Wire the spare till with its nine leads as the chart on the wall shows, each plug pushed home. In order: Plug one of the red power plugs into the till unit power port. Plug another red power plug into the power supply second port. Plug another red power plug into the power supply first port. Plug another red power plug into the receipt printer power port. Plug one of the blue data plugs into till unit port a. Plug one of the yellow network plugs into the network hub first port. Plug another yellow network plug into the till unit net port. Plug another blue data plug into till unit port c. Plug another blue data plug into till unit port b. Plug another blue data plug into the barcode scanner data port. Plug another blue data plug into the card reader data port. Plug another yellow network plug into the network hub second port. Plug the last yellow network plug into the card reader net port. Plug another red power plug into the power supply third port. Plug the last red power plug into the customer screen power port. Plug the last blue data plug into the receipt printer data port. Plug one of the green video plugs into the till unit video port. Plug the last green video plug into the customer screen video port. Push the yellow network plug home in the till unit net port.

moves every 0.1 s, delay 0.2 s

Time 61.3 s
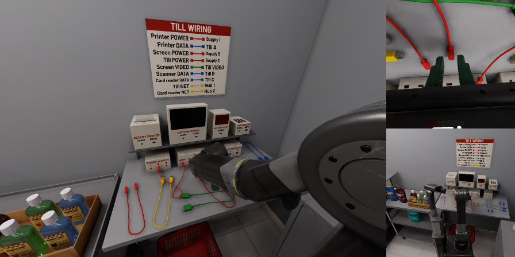C524 R509621374484586548405500469022e540517273 E560524

R500506502500500500500
hold
hold
hold
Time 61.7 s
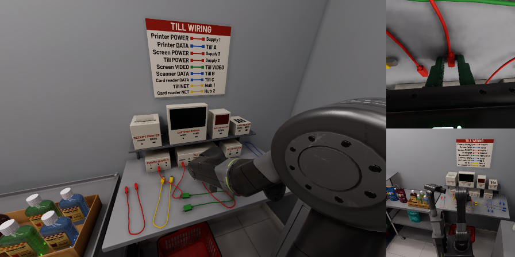C524 R508625375484587547405500468022e538518277 E560524

hold
hold
R501499500500500500478
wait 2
R500500499
hold
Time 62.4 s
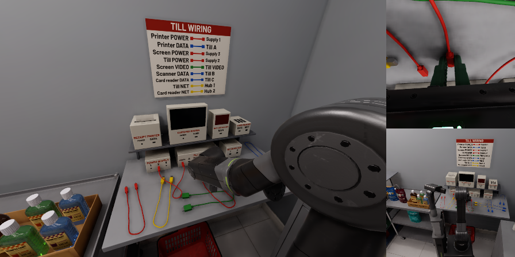C524 R508625375484587547405500468011e538518277 E560524

hold
R502492499
R503478498500498500500
R505463495500496500500
R508453493500493500500
